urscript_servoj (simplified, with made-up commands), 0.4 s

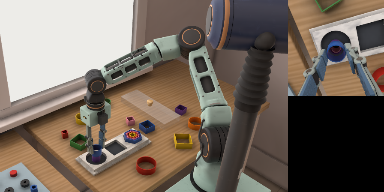R joints -145 -56 -107 110 -61 66 63, 473 124 81, 0 -1 -100, 0 -100 1, 40. Torso joints 386. Base. Camera -376 784 970, 58 -62 -52, -70 -71 7
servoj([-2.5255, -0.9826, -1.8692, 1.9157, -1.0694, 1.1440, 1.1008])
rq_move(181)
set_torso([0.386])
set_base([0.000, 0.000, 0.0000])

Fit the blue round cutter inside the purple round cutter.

servoj([-2.5420, -1.0039, -1.9025, 1.9246, -1.0999, 1.1150, 1.1193])
rq_move(188)
